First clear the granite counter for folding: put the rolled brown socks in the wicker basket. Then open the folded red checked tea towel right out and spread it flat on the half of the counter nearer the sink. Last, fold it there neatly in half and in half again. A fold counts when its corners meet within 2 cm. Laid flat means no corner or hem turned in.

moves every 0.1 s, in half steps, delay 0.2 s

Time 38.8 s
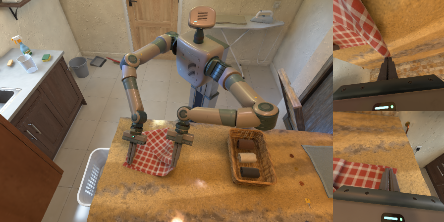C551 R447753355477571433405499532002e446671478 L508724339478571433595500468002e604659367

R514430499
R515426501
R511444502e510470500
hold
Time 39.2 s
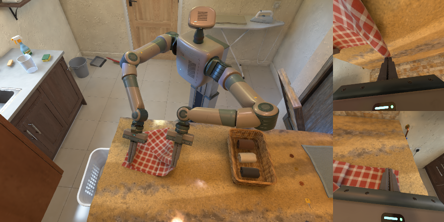C551 R449746355477571433405499532002e446668478 L508724338478571433595500468002e604659367

hold
hold
hold
R501496504
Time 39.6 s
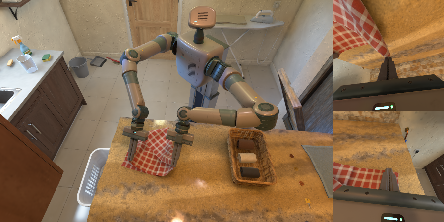C551 R449741354477571433405500532002e447663478 L508724338478571433595500468002e604659367

hold
hold
R501494506
hold
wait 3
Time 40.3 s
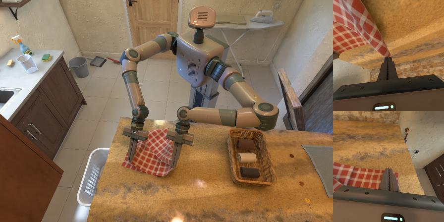C551 R450740354477571433405499532002e447663478 L508724339478571433595500468002e604659367

R504456520498498500500 L508464498498504500500
R506412538496498501500 L512428491497508503500
R507374552492498502500e474410551 L519398486497512503500e557486516
R511362559492498502500e476404557 L521388485495514503500e559484518
R511360559492498502500e480406560 L523386485495516503500e555486519
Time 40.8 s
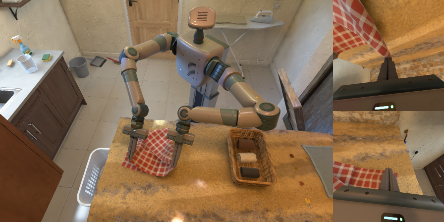C551 R450736356477570432405499531002e446659480 L508721338477570433594500467002e607658368

R508362556492498502500e485412561 L521388483494516501500e551490517
R508362554492498502500e487416562 L518390482495514503500e545494517
R508364554492498502500e492420565 L518390482495514503500e540494516
R508360556492498502500e494422567 L519390484493514504500e536494515
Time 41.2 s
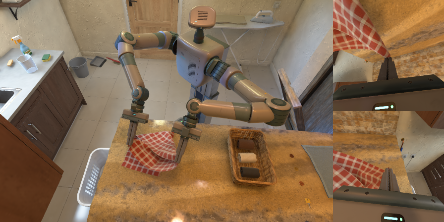C551 R451713365477566429405500530002e442642491 L512703335470568433591501459002e617656371

R509360558492498502500e496426566 L521388485493514504500e532494515
R511360557492496502500e501428567 L523388485492514502500e528492514
R512362557492496502500 L523386485494514501500e523492511
R518362555492498502500 L523386485495516503500e521490512
